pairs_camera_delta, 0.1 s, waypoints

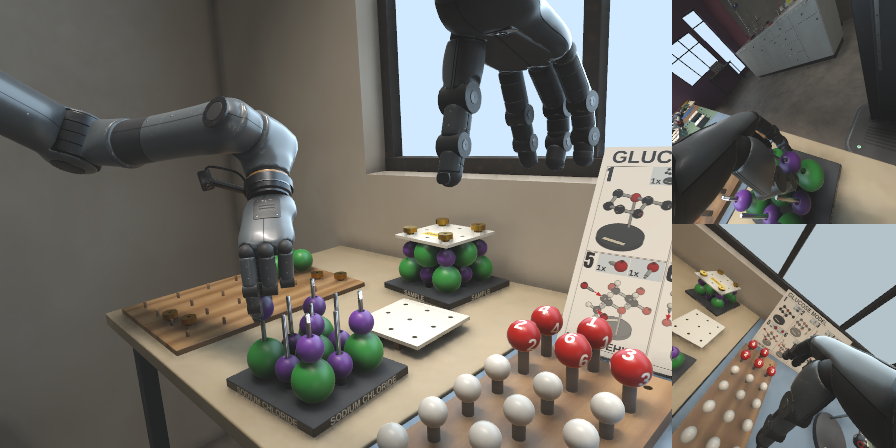R 129 -50 377, 8 98 20, 80 -18 57, 96, tips 17 -13 122, 29 106 123, 6 107 125, -18 107 121. L -91 100 608, 8 98 20, -9 -19 98, 16, tips 17 -23 124, 25 -66 125, 6 -45 64, -14 -43 57. Base. Camera 329, -8 -98 -20

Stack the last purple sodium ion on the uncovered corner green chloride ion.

R: position x=+0 y=+0 z=+0 | L: position x=+1 y=+21 z=+4 rotation rx=-0.5 ry=+0.0 rz=+0.0 grip=-15 thumb thumb_x=+0 thumb_y=-2 thumb_z=+0 index index_x=+0 index_y=+2 index_z=+0 middle middle_x=+0 middle_y=+0 middle_z=+0 ring ring_x=+0 ring_y=+0 ring_z=+0 | base forward=+0 left=+0 turn_left=+0.0
